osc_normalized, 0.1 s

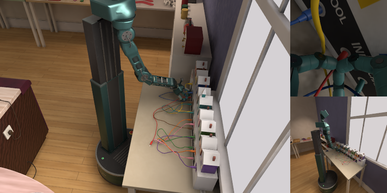R 336 424 51, 63 41 -66, 75 -54 39, 1, tips 0 -11 137, 4 2 133, -10 6 137. Base. Camera 939 -867 1309, -46 57 -67, 77 64 2

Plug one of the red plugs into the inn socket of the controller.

[0.020, 0.013, 0.006, 0.000, 0.000, 0.000, 0.98, 0.000, 0.000, 0.000, 0.000, 0.000, 0.000, 0.000, 0.000, 0.000, 0.000, 0.000, 0.000]
